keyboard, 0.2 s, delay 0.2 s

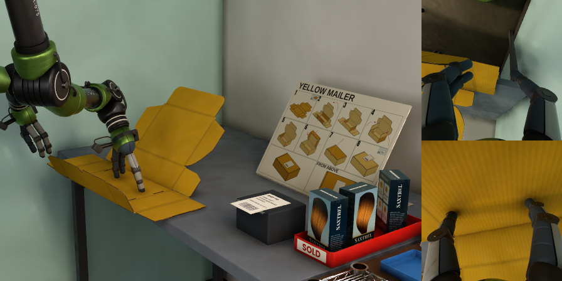R -223 578 1703, 13 98 12, -53 -4 85, 125, tips 0 -73 146, 12 65 150, -12 74 146. L -510 538 1850, 31 95 9, -62 13 78, 66, tips 0 42 146, 12 -41 147, -12 -41 146. Base. Camera 1398, 0 27 96, 100 0 0

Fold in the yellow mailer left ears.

R> index 0 3 -1 L> d24 f2 w9 x1
